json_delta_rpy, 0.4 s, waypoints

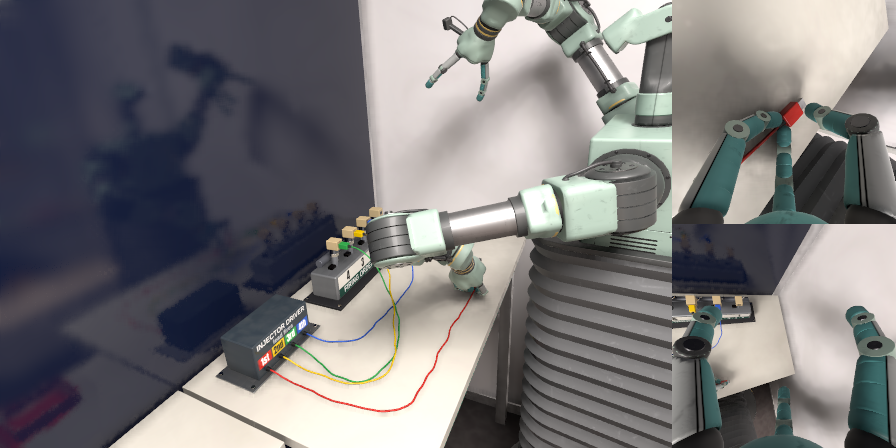R 471 -114 564, 65 -35 -68, -45 -89 3, 142, tips 0 -82 147, 71 41 147, -71 41 147. L 362 7 18, 5 -64 -77, 5 -77 64, 23, tips 0 35 147, 10 -6 147, -10 -6 147. Base. Camera -29 975 630, 63 -69 -36, -76 -64 -11

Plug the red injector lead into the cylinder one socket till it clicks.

{"right": {"position": {"x": 0.3, "y": -0.2, "z": -0.1}}, "left": {"position": {"x": 0.0, "y": -0.1, "z": -0.3}, "grip": 0.04, "thumb": {"thumb_x": 0.0, "thumb_y": 0.6, "thumb_z": 0.4}, "index": {"index_x": -8.4, "index_y": 2.2, "index_z": -2.2}, "middle": {"middle_x": 8.3, "middle_y": 2.2, "middle_z": -2.2}}, "base": {"forward": 0.1, "left": 0.0, "turn_left": 0.0}}
